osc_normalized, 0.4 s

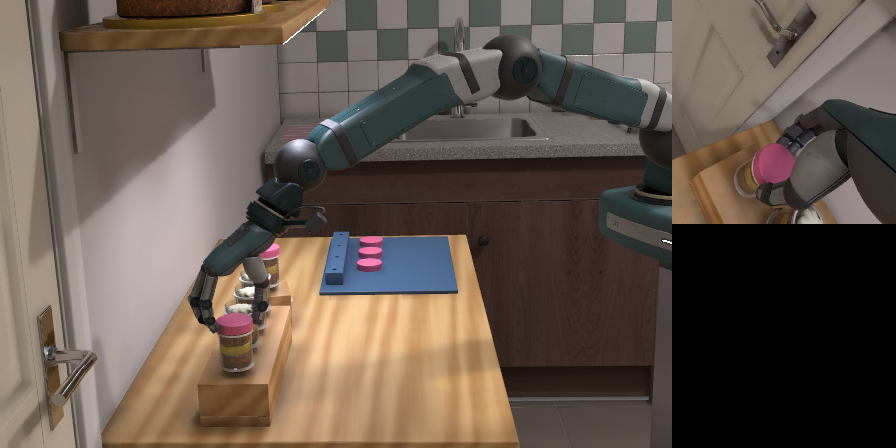R 826 -36 148, 0 0 -100, 100 -7 0, 47, tips 15 15 124, 21 77 125, 4 78 125. Base. Camera 1238 1236 643, -40 -88 -26, -91 42 -3

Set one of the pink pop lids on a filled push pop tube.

[0.000, 0.000, 0.002, 0.000, 0.000, 0.000, -0.11, -0.001, -0.034, -0.001, -0.002, 0.026, -0.001, 0.002, 0.027, 0.001, 0.000, 0.000, 0.000]
